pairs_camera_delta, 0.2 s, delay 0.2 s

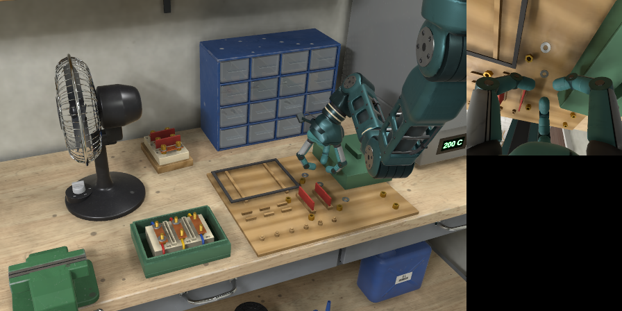R 241 35 1409, -1 85 52, 98 -9 17, 32, tips 0 -25 137, 21 12 136, -21 12 136. Base. Camera 833, 2 -85 -53

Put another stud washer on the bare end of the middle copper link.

position x=+0 y=+5 z=+4 rotation rx=+0.1 ry=-5.6 rz=-3.4 grip=+1 thumb thumb_x=+0 thumb_y=+0 thumb_z=+0 index index_x=+0 index_y=+1 index_z=+0 middle middle_x=+0 middle_y=+1 middle_z=+0 | base forward=+0 left=+0 turn_left=+0.0
